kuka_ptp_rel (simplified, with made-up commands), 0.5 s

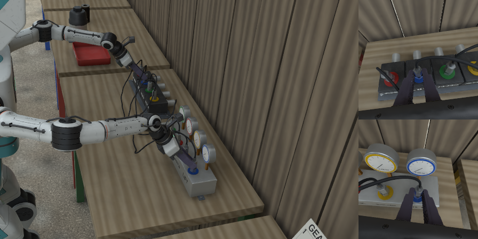R joints 103 44 -116 70 81 -43 39, 722 -359 110, 64 -4 -76, -6 -100 0, 20. L joints 88 44 -91 71 68 -52 35, 727 325 108, 66 0 -76, 0 -100 0, 20. Torso joints 347. Base. Camera 175 -1520 1144, 32 77 -55, 94 -33 9

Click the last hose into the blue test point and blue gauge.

R: PTP_REL {A1 1.16, A2 -8.49, A3 -4.03, A4 -2.50, A5 -8.03, A6 -9.43, A7 28.55}
R: GRIP(0.0)
L: PTP_REL {A1 0.70, A2 -7.72, A3 -1.59, A4 -2.22, A5 -11.58, A6 -11.14, A7 27.39}
L: GRIP(0.0)
